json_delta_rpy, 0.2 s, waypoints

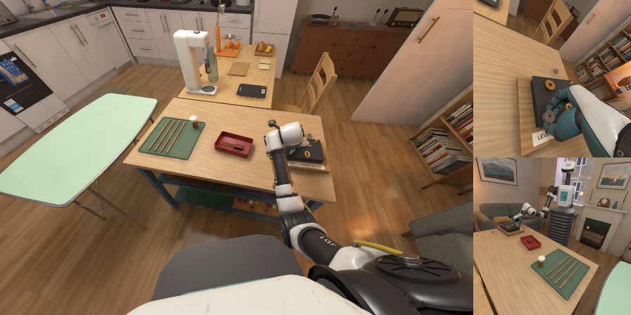R 529 -346 841, 1 1 -100, 57 -82 0, 18, tips 14 29 124, 24 64 125, 5 61 125, -10 43 56, -22 42 51. Base. Head -9 50. Camera 89 -14 1424, 60 -10 -79, -15 -99 1

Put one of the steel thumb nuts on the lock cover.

{"arm": {"position": {"x": 1.8, "y": -0.3, "z": 0.5}, "rotation": {"roll": -0.2, "pitch": 0.2, "yaw": -34.1}, "grip": 0.03, "thumb": {"thumb_x": 3.5, "thumb_y": 14.5, "thumb_z": -4.1}, "index": {"index_x": -1.1, "index_y": -5.5, "index_z": -1.5}, "middle": {"middle_x": 0.0, "middle_y": -3.9, "middle_z": -1.5}, "ring": {"ring_x": -0.2, "ring_y": 0.3, "ring_z": -0.4}, "little": {"little_x": 0.4, "little_y": 0.0, "little_z": 0.1}}}
